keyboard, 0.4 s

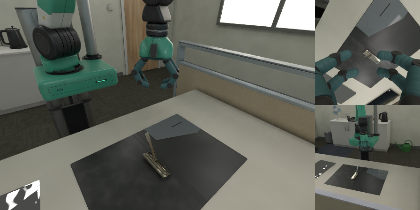R 1 210 462, 0 100 0, 99 0 -17, 46, tips 18 -36 138, 18 25 131, -18 25 131, -18 -25 131. Camera 447, 2 52 86, 100 -3 0

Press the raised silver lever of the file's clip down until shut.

> a19 f47 s25 e16 x21 thumb 0 11 -2 index 0 -3 0 middle 0 -3 0 ring 0 3 0
